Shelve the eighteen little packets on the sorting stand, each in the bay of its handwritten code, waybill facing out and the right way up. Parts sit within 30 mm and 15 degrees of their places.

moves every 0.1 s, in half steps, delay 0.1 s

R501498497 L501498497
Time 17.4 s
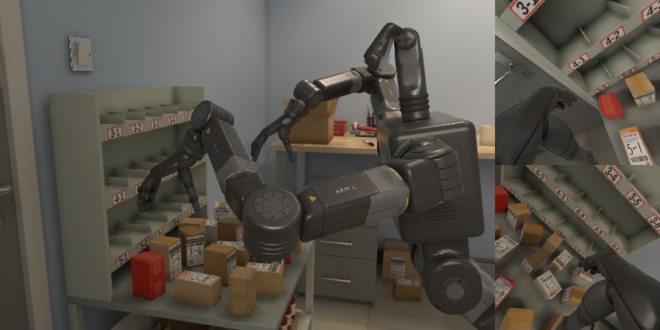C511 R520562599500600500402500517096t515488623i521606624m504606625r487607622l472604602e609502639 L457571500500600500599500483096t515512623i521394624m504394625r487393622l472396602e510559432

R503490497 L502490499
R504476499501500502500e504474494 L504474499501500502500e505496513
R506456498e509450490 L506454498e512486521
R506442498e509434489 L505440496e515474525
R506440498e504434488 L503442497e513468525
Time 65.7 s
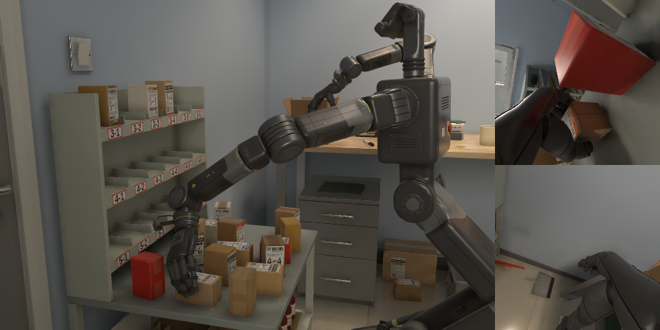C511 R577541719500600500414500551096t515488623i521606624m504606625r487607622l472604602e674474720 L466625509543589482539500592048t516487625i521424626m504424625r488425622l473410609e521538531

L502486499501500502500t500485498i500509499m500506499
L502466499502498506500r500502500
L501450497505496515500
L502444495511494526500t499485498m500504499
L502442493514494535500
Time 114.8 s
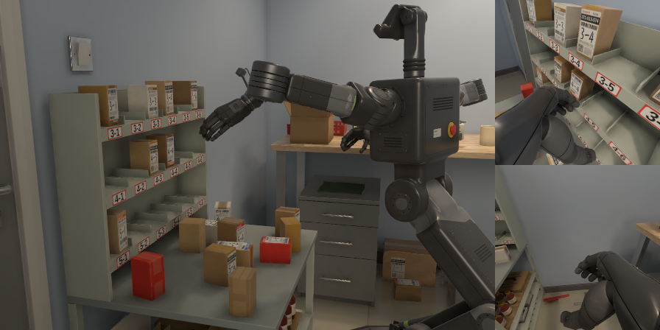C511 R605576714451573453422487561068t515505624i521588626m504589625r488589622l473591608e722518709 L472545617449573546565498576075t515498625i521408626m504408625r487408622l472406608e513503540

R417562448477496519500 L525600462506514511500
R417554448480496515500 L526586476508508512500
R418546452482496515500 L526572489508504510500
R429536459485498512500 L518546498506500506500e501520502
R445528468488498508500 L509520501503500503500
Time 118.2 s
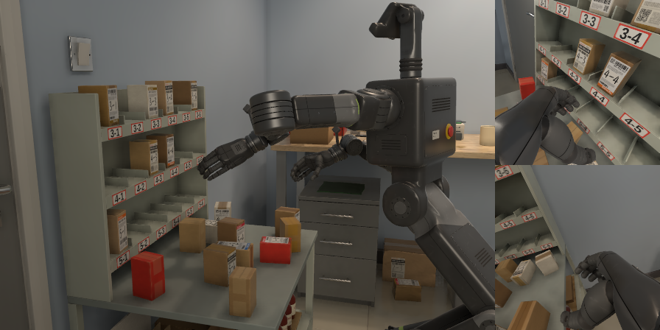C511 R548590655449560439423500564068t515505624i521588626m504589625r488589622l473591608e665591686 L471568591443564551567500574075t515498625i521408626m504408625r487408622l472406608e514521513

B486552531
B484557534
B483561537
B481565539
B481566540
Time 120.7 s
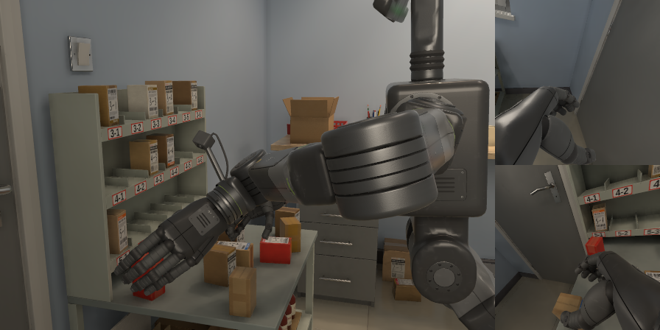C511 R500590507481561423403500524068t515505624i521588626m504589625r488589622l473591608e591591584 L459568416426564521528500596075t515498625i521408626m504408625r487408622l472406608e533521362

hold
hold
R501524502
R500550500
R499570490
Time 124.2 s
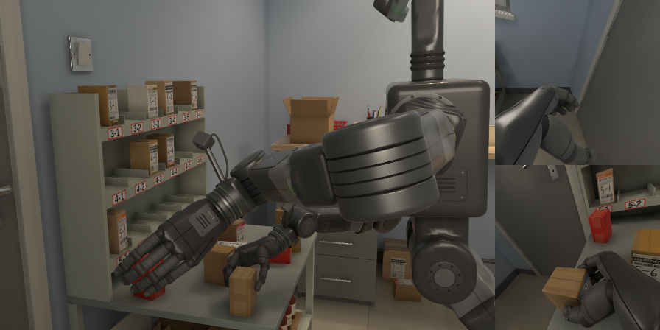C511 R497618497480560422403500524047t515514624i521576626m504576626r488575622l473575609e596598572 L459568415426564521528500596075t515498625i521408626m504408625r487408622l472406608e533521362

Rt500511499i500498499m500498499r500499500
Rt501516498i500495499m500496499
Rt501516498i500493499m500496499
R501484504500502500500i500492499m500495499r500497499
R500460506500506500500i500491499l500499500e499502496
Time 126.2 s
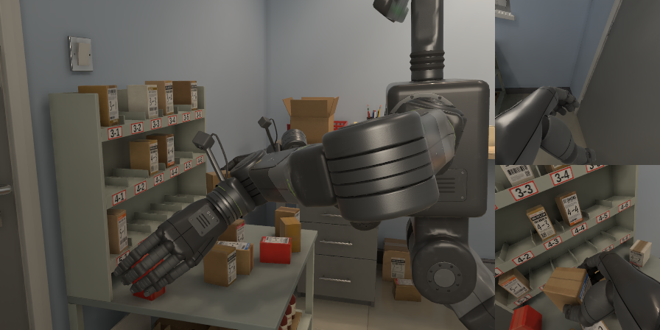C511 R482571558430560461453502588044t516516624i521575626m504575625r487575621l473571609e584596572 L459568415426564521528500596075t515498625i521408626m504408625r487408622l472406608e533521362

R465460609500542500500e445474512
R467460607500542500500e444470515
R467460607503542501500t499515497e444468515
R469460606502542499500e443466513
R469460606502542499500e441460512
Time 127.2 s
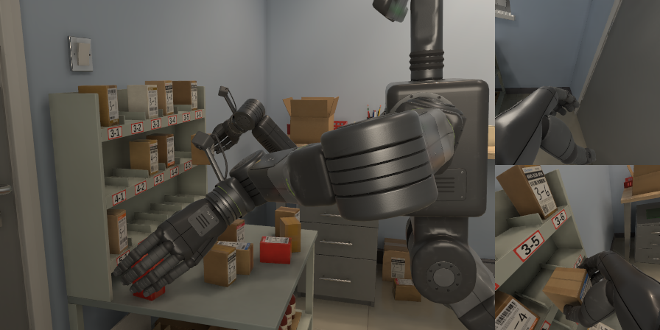C511 R465552612422560517522500598044t515516624i521575626m504575625r487575621l473571609e556579578 L459568416426564521528500596075t515498625i521408626m504408625r487408622l472406608e533521362

R496490525500510500500
hold
hold
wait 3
R504498499
hold
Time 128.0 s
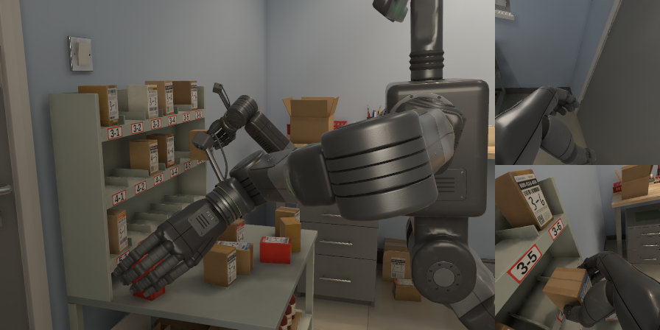C511 R464551617424560522528500596044t515516624i521575626m504575625r487575621l473571609e553575579 L459568416426564521528500596075t515498625i521408626m504408625r487408622l472406608e533521362

hold
hold
R480500509501500502500
R455500516503500503500
R437500519
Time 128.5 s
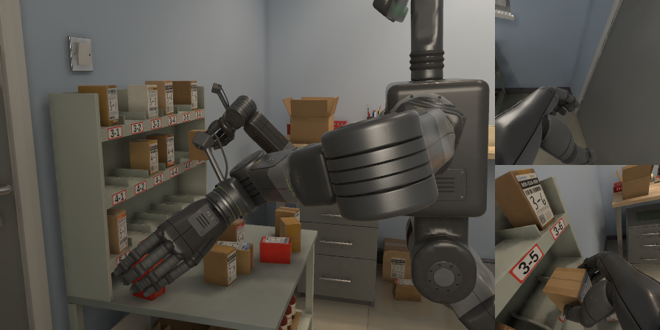C511 R462551617423560522528500596044t515516624i521575626m504575625r487575621l473571609e552575579 L459568415426564521528500596075t515498625i521408626m504408625r487408622l472406608e533521362

R435500520
R441500520501498502500
R451500517e473466501
R460500514
R472502512
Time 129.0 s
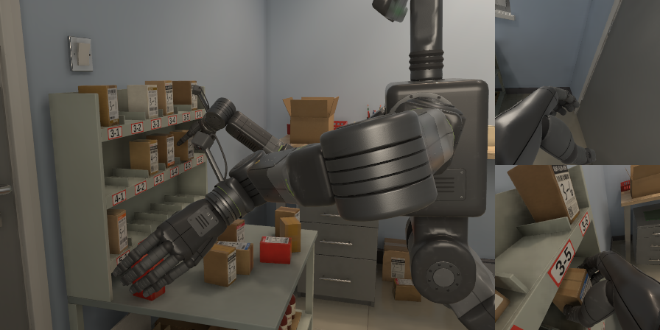C511 R447552621422559522527499596044t515516624i521575626m504575625r487575621l473571609e544567577 L459568416426564521528500596075t515498625i521408626m504408625r487408622l472406608e533521362

R483508506
R493510504
R501506502t501515498i499492498r500498500
R503502501
hold
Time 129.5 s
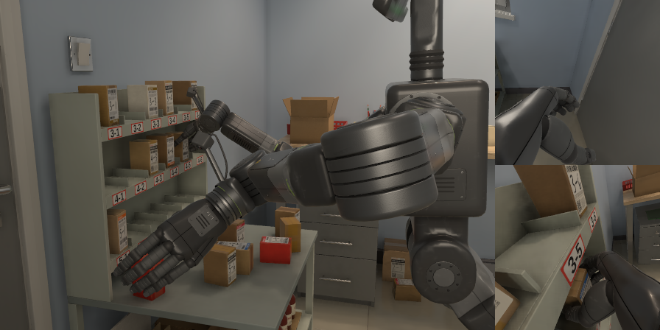C511 R443553622422559523527499596044t515516624i521575625m504575625r487575621l473571609e542564577 L459568415426564521528500596075t515498625i521408626m504408625r487408622l472406608e533521362

hold
Rt500508499i500496499m500498499r500499500
R503500501t500499500i500500501m500499500r501500500
R503498501i500501500m500501500r500501500l500501500
Rt500499500i500501500m500502500r500502500l500502500
Rt500499500i500502500m500503500r500503500l500503500
Rt500498500i500503500m500503500r500503500l500504500
Rt500492500i500509500m500508500r500509500l500513500
R506496500t499490500i500511500m500511500r500512500l500515500
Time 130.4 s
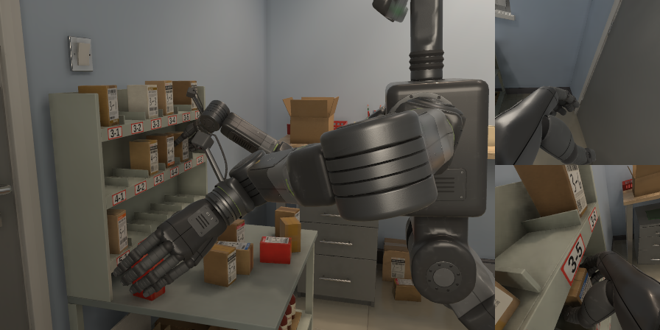C511 R443553622422559523527499596051t516513624i521579626m504579625r488579622l473575609e542564577 L459568415426564521528500596075t515498625i521408626m504408625r487408622l472406608e533521362

R524498496i500509500
R545502491
R567502486l500503499
R583502482e549548513
R597506481500502500500e560554515
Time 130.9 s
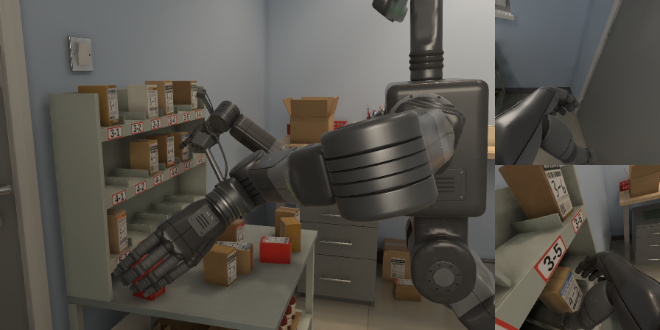C511 R452554620422559523527499596071t515504624i521589626m504589625r488590622l472590609e547570577 L459568415426564521528500596075t515498625i521408626m504408625r487408622l472406608e533521362

R607516486e570556514
R610526494498504501500e578556511
R609534503e586554511
R607542510500504500500e594550510
R606546512500504500500e600546508
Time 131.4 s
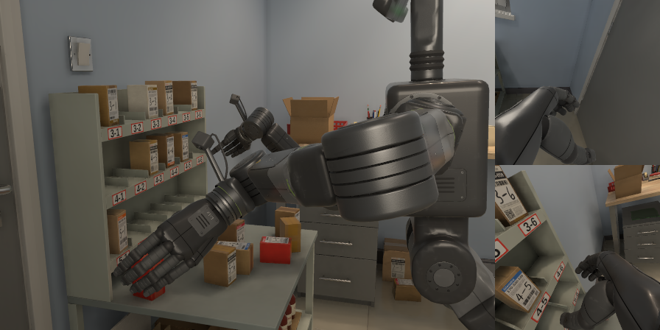C511 R478559618422558524529500596071t515503624i521589626m504589625r488590622l472592608e565583581 L459568415426564521528500596075t515498625i521408626m504408625r487408622l472406608e533521362

R604548515500506500500e604540502
R603550516e608536499
R603548516500504500500e612530493
R603548516500506500500e614524488
R603548516498506501500e614516482
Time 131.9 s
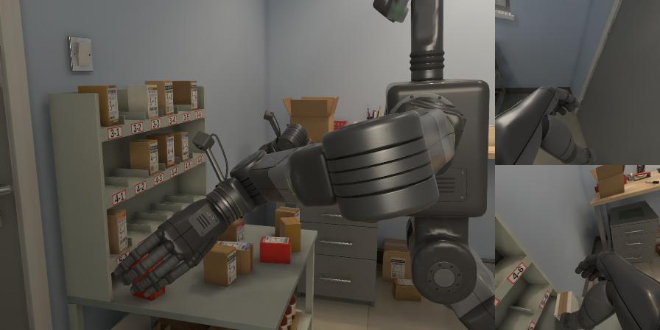C511 R504571621423558527533499594071t515503624i521589626m504589625r488590622l472592608e591593581 L459568416426564521528500596075t515498625i521408626m504408625r487408622l472406608e533521362

R603548516497506499500e619510476
R603548516499506498500e619504470
R600546514499506498500e617496464
R602548514499508498500e614492457
R602546514499508498500e612484449
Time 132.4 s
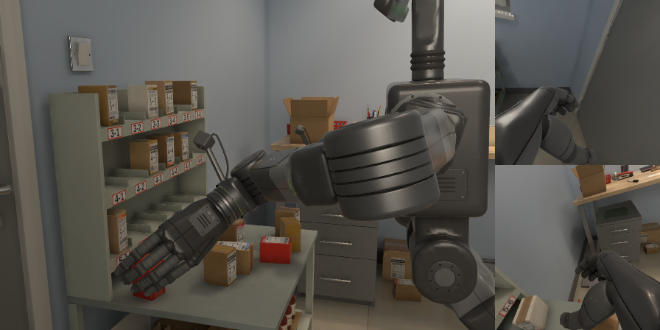C511 R530583625425559530538500593071t515503624i521589626m504589625r488590622l472592608e621595574 L459568416426564521528500596075t515498625i521408626m504408625r487408622l472406608e533521362

R599546511499508498500e604478445
R592542511499508498500e593472445
R582536510499506498500e576472451
R562528508499504498500e556478460
R534518505e530488477
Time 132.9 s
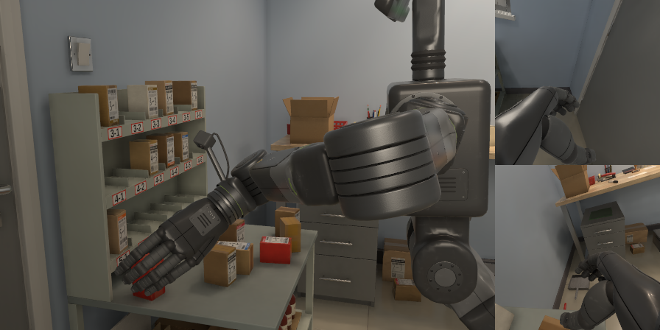C511 R554594627428560534543500590071t515503624i521589626m504589625r488590622l472592608e646590562 L460568415426564521528500596075t515498625i521408626m504408625r487408622l472406608e533521362

hold
R499500503
hold
hold
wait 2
R496502501
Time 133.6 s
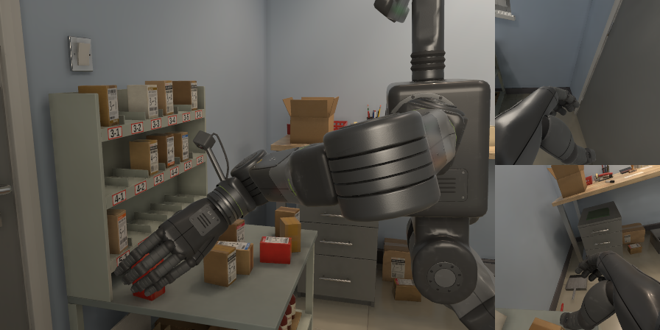C511 R556595628428560535543500590071t515503624i521589626m504589625r488590622l472592608e650588559 L459568415426564521528500596075t515498625i521408626m504408625r487408622l472406608e533521362

R494502502
hold
hold
hold
R480506479
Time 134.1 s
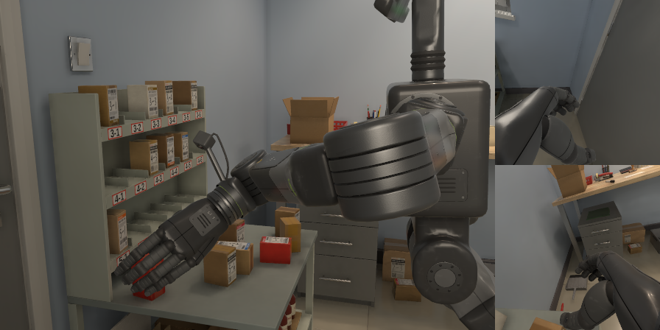C511 R556595628428560535543500590071t515503624i521589626m504589625r488590622l472592608e649588559 L459568415426564521528500596075t515498625i521408626m504408625r487408622l472406608e533521362

R458514457e463528479
R436522437500502500500e445540470
R432532437
R436556463
R447576495e463520483
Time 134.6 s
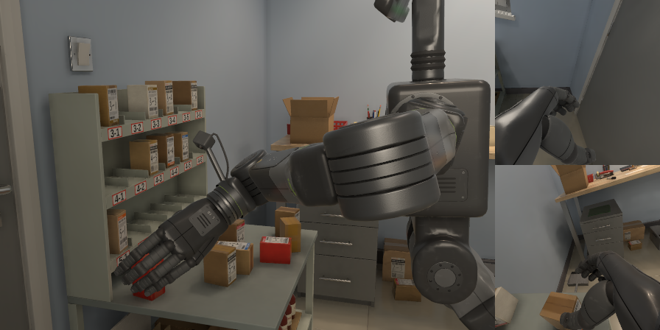C511 R544601616428560536544500590071t515503624i521589626m504589625r488590622l472592608e640595553 L459568415426564521528500596075t515498625i521408626m504408625r487408622l472406608e533521362

R461578515
R470568517
R479550512
R484534510e493500517
R491518505e501496523
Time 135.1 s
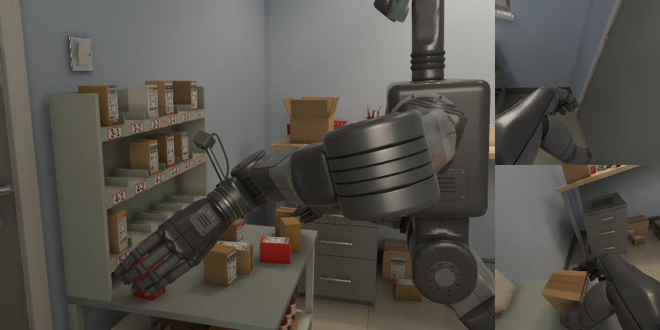C511 R536617618428560535544500590071t515503624i521589626m504589625r488590622l472592608e632599550 L459568415426564521528500596075t515498625i521408626m504408625r487408622l472406608e533521362

Re503498514
hold
R501500502
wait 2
Rt500504500i500498500m500497500r500497500l500497501
Rt500506500i500496500m500495500r500495500l500495501
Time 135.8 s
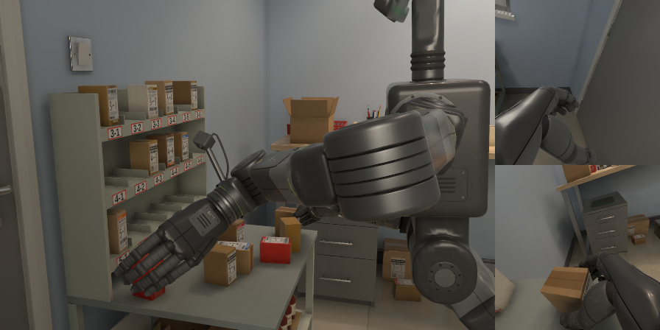C511 R535618619428560535544500590071t515503624i521589626m504589625r488590622l472592608e632599553 L459568415426564521528500596075t515498625i521408626m504408625r487408622l472406608e533521362

Ri500496500m500495500r500495500
Rt500505500i500496500m500495500r500495500l500496500
Rt500505500i500496500m500495500r500495500l500496500
Rt500505500i500496500m500495500r500495500l500496500
Rt500504500i500495500m500495500r500495500l500496500
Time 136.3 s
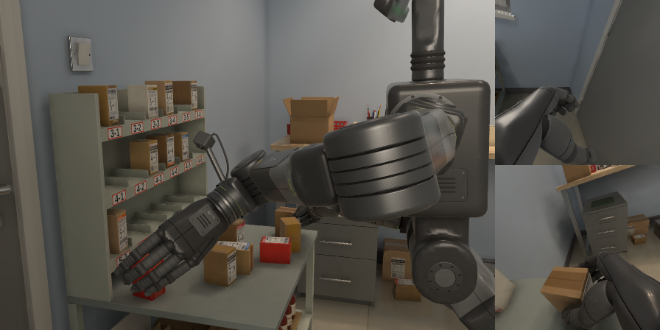C511 R535618619428560535544500590056t515512624i521583626m504581625r488582622l472584609e632599553 L459568415426564521528500596075t515498625i521408626m504408625r487408622l472406608e533521362

Rt500504500i500495500m500495500r500495500l500496500
Rt500504500i500495500m500495500r500495500l500496500
Rt500499500i500495500m500499500r500495500l500496500
Ri500495500m500501500r499500500l500496500
Rt500501500i500499500m500499500r499500500l500495500
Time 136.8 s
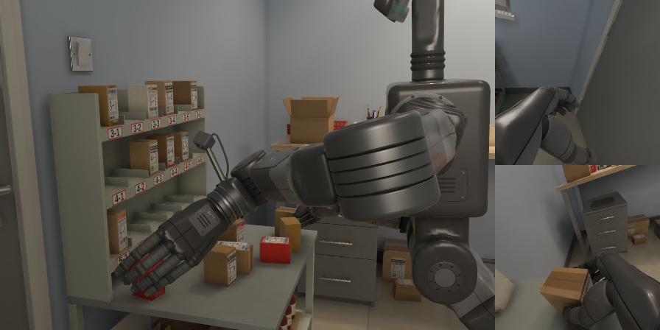C511 R535618619428560535544500590049t515513624i521577626m504577626r488576622l472578609e632599553 L459568415426564521528500596075t515498625i521408626m504408625r487408622l472406608e533521362

Rt500509499i500498499m500497499r500499500
Rt501515498i500496499m500495499
R499496503t501517498i500493499
R494476502t501515498r500497499
R487454500498498501500t501515498i500492499m500494499l500499500
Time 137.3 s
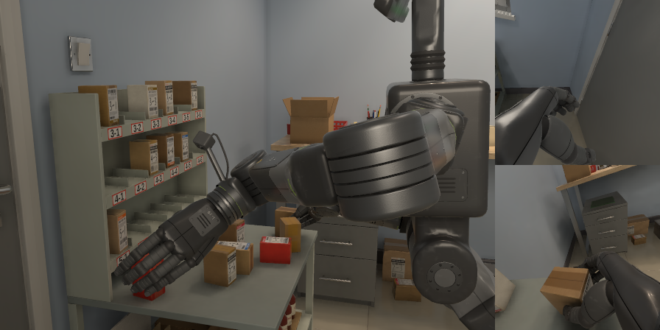C511 R535618619428560535544500590046t515515624i521576625m504576625r487576622l472573609e632599553 L459568415426564521528500596075t515498625i521408626m504408625r487408622l472406608e533521362

R468436488
R446430472497496499500t500515498e442514516
R430430456i500492499e421518510
R421434449500496500500e412518509
R420440445498496501500e411510524
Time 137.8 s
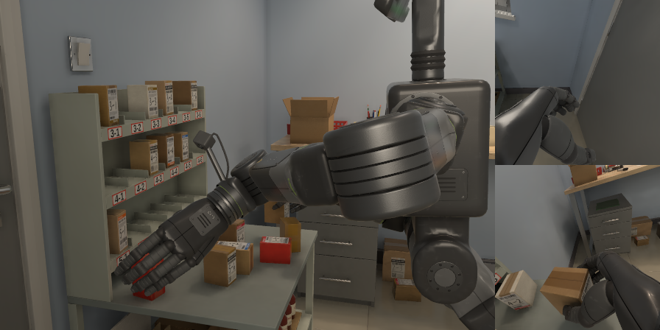C511 R524602612428561533542501591046t516515624i521576625m504576625r487575621l472572609e621601556 L459568415426564521528500596075t515498625i521408626m504408625r487408622l472406608e533521362

R418444446498496501500e407504524
R417446448499496503500e404498522
R412452448499494503500e401494519
R410454446e400488517
R410460446500494500500e399480520
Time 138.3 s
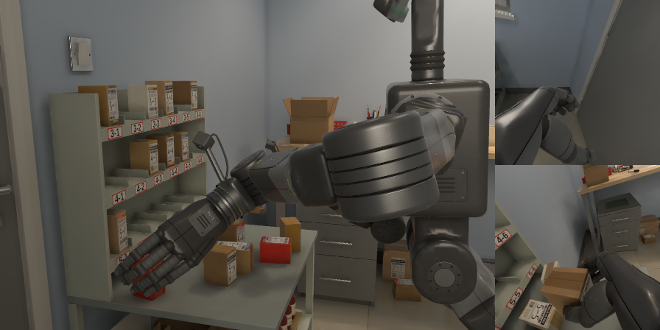C511 R503589598426560530539502592046t515515624i521576625m504576625r487575621l472572609e598602561 L459568415426564521528500596075t515498625i521408626m504408625r487408622l472406608e533521362

R409470444500494500500e407478506
R407480445500494500500e411480488
R404490442498494501500e418480469
R407500443500492500500
R408508443500492500500
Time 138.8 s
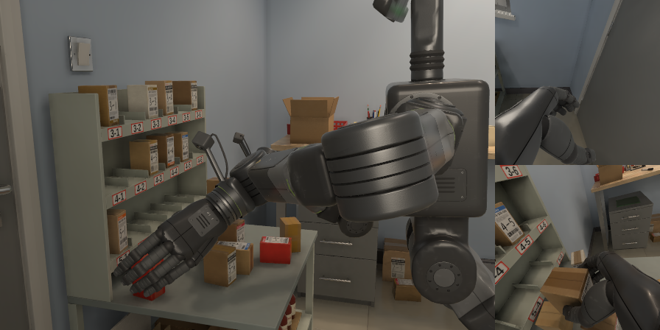C511 R479584584425561527535502594046t515515624i521576625m504576625r487575621l472572609e574597560 L459568415426564521528500596075t515498625i521408626m504408625r487408622l472406608e533521362

R408514443503492501500
R410520442e437470477
R415522444502494499500e438464492
R430522456500494500500e450468490
R448518467500494500500e466476482
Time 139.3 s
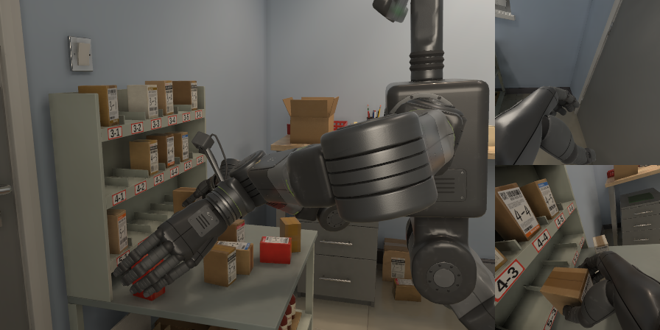C511 R456589569424560524530500595046t515515624i521576625m504576625r487575621l472572609e557590553 L459568415426564521528500596075t515498625i521408626m504408625r487408622l472406608e533521362

R475510481t499515498m501495499r500499500e482488485
R493502492e492496494
R503498501
hold
hold
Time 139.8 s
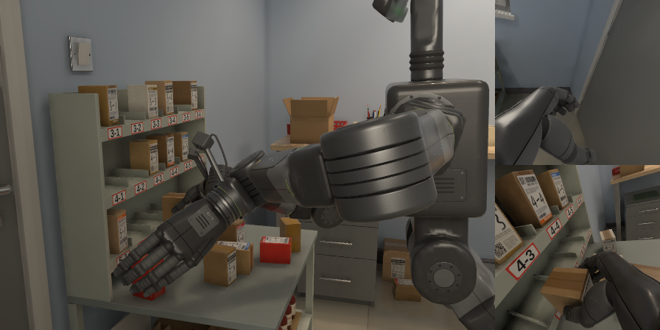C511 R451591566423560523528500596046t514515624i521576625m504576625r487576621l472572609e553587550 L459568415426564521528500596075t515498625i521408626m504408625r487408622l472406608e533521362

hold
hold
R505496502
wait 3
R482500508e484484510
R461502515501500502500e468470517
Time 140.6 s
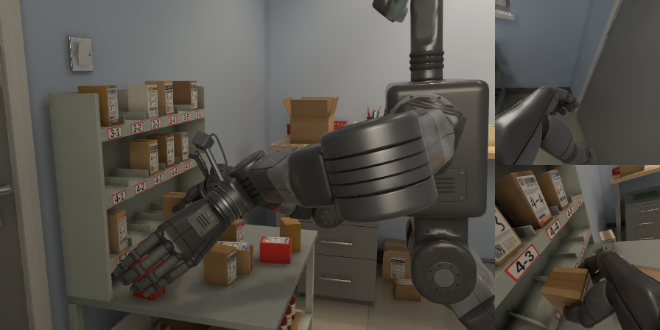C511 R452591566423560522528500596046t514515624i521575625m504576625r487576621l472572609e553587551 L459568415426564521528500596075t515498625i521408626m504408625r487408622l472406608e533521362

R444500521e456460513
R441502520e455456509
R443498518e452450508
R449496517e457450504
R456498515t502515498e462454500
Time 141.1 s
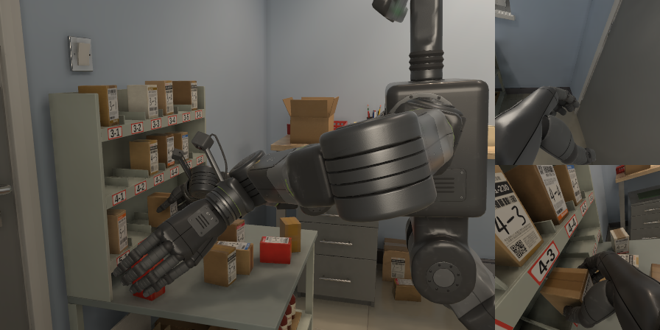C511 R438592570423560523528500596046t514515624i521575625m504576625r487576621l472572609e543577554 L459568415426564521528500596075t515498625i521408626m504408625r487408622l472406608e533521362

R462498513e466456501
R470502510e471462502
R477504508e478470497
R489508504e487482498
R497506503e492488501
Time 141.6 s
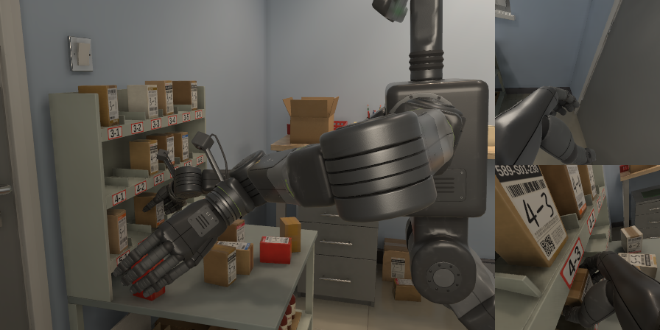C511 R429593573423560523528500596046t515515624i521576625m504576625r487576621l472572609e535567554 L459568415426564521528500596075t515498625i521408626m504408625r487408622l472406608e533521362

R501504504
hold
hold
R503500501t500512499i500494499m500496499
R503498501t500504500i500498500m500499500r500499500e498494505
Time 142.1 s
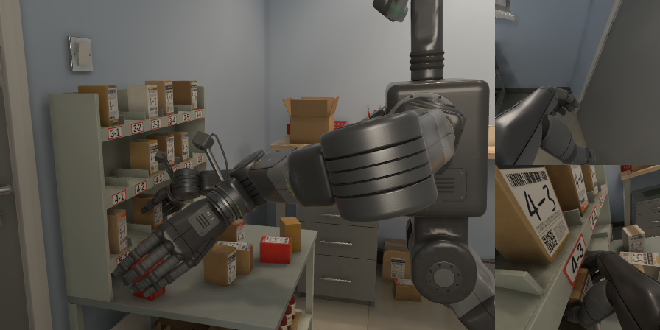C511 R428594573423559523528500596046t516515624i521575625m504576625r487576621l472572609e535566554 L459568415426564521528500596075t515498625i521408626m504408625r487408622l472406608e533521362

Rt500499500i500501500m500501500r500501500l500501500e496492508
Rt500499500i500502500m500502500r500502500l500502500
Rt500499500i500502500m500502500r500503500l500503500
R503496501t500498500i500503500m500503500r500503500l500503500
Rt500495500i500506500m500506500r500506500l500507500
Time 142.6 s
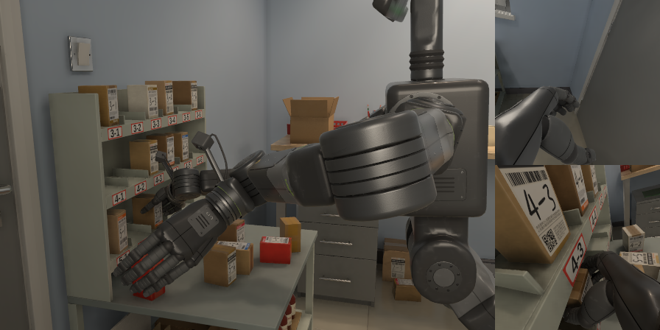C511 R428594573423560523528500596051t516512625i521578625m504578625r487578621l472575610e534565555 L459568415426564521528500596075t515498625i521408626m504408625r487408622l472406608e533521362

R504496501t500491500i500511500m500511500r500511500l501514500
R516498497t499493500
R532500493t499497500
R548502492499498498500l500503499
R562498489499496498500e541542541
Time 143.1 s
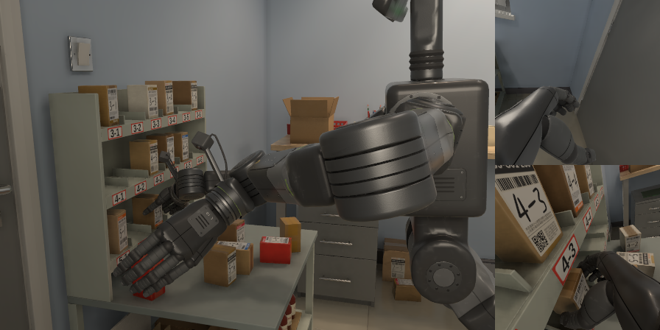C511 R432594572423560523528500596069t515504625i521589626m504589625r487589621l473588609e536568557 L459568415426564521528500596075t515498625i521408626m504408625r487408622l472406608e533521362

R581496489500490494500e557550555
R595496488499484492500e570550563
R592494496498476488500e575546563
R575490504495468485500e570530563
R556488515496462482500
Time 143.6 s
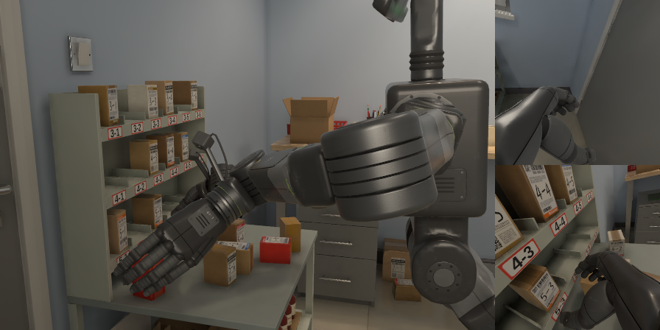C511 R452593570425565512515499599069t515505625i521589625m504589625r487589621l473590609e551579570 L459568415426564521528500596075t515498625i521408626m504408625r487408622l472406608e533521362

R540484518497458484500
R531484523497458486500
R530482526495458487500
R534482526496460489500
R538482525497460491500
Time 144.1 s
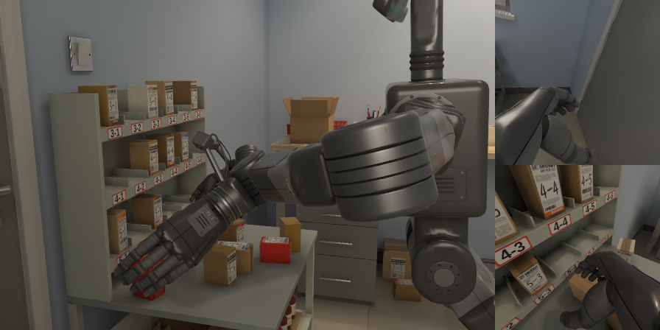C511 R462590573435575485480503598069t515505625i521589625m504589625r487589621l473590609e565579586 L459568416426564521528500596075t515498625i521408626m504408625r487408622l472406608e533521362

R543484526497460491500e557468569
R544486525497458492500
R551490527497458492500
R555492524498458494500
R557494525497458497500
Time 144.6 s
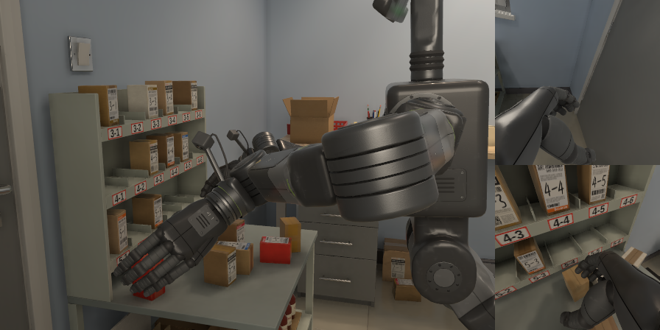C511 R473587578450578463448507585069t515505625i521589625m504589625r487589621l473590609e580572602 L459568416426564521528500596075t515498625i521408626m504408625r487408622l472406608e533521362

R561498524497458497500
R563502525497458499500
R565504524499456498500
R567508523498456501500
R567510523499458503500
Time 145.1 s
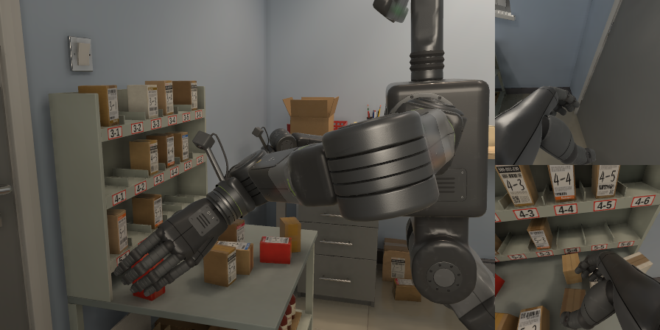C511 R488588583467578448423509563069t515505625i521589625m504589625r487589621l473590609e599559614 L459568416426564521528500596075t515498625i521408626m504408625r487408622l472406608e533521362

R570514525499458503500
R570516527499458503500
R570518527499458503500
R572522526499456504500
R572522524498456507500
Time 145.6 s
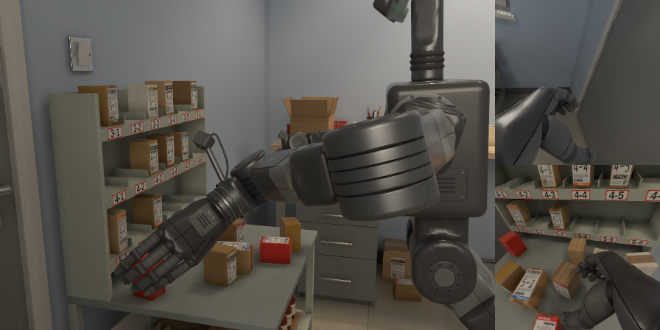C511 R508592590488577438404507528069t515505625i521589625m504589625r487589621l473590609e614544620 L459568416426564521528500596075t515498625i521408626m504408625r487408622l472406608e533521362

R574524523498456507500
R573524522498458507500
R569524523500460506500
R560520520500466506500
R545514514499472504500
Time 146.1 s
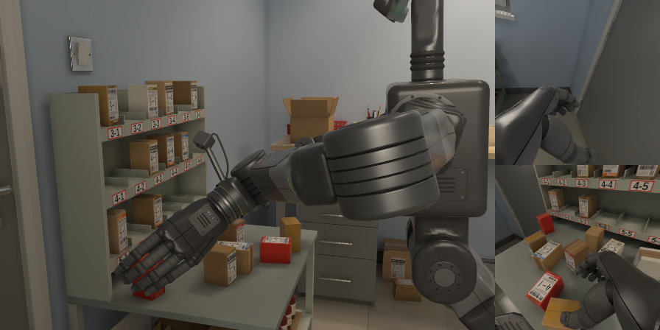C511 R526598596506577436400502493069t515505625i521589625m504589625r487589621l473590609e620539620 L459568416426564521528500596075t515498625i521408626m504408625r487408622l472406608e533521362

R528508507
hold
R502500499500498500500
hold
hold
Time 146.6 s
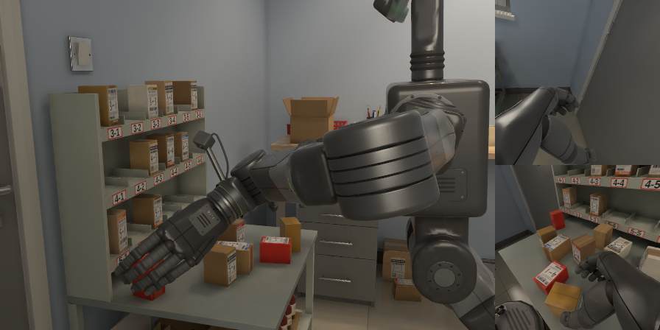C511 R532600597511577437401500483069t515505625i521589625m504589625r487589621l473590609e621539619 L459568416426564521528500596075t515498625i521408626m504408625r487408622l472406608e533521362

hold
hold
hold
R497500497
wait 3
R499520492
R501540485
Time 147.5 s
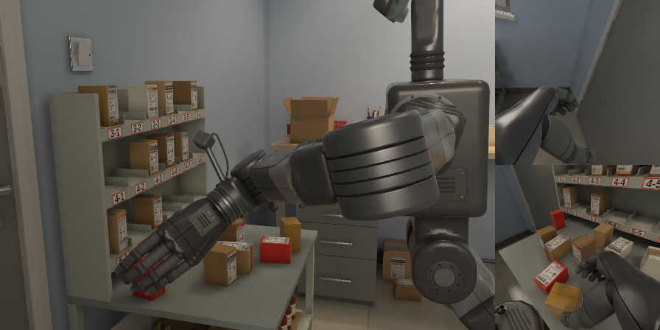C511 R531600597511577437401500483069t515505625i521589625m504589625r487589621l473590609e621540619 L459568416426564521528500596075t515498625i521408626m504408625r487408622l472406608e533521362

R504556480e497532492
R504556480
R502552480
R501544485
R502532489
